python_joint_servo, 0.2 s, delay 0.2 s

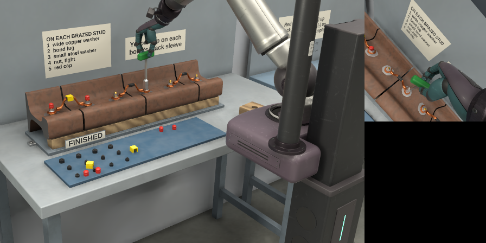R joints -25 41 -37 81 56 39 -52, 683 60 1040, 0 0 -100, 96 29 0, 14, tips 15 33 124, 23 62 125, 6 62 125, -10 43 56, -22 42 51. Torso joints 706. Base. Camera -711 1003 1539, 71 -57 -41, -61 -79 4
arm.servo_j([-0.438, 0.717, -0.649, 1.406, 0.983, 0.676, -0.900])
arm.gripper.move(0.014)
arm.move_thumb(0.015, 0.033, 0.124)
arm.move_index(0.023, 0.062, 0.125)
arm.move_middle(0.006, 0.062, 0.125)
arm.move_ring(-0.010, 0.043, 0.056)
arm.move_little(-0.022, 0.042, 0.051)
torso.move(0.706)
base.move(0.000, 0.000, 0.000)

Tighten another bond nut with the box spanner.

arm.servo_j([-0.605, 0.757, -0.821, 1.446, 0.896, 0.583, -0.512])
arm.gripper.move(0.000)
arm.move_thumb(0.019, 0.061, 0.112)
arm.move_index(0.021, 0.047, 0.120)
arm.move_middle(0.006, 0.049, 0.119)
arm.move_little(-0.021, 0.042, 0.051)
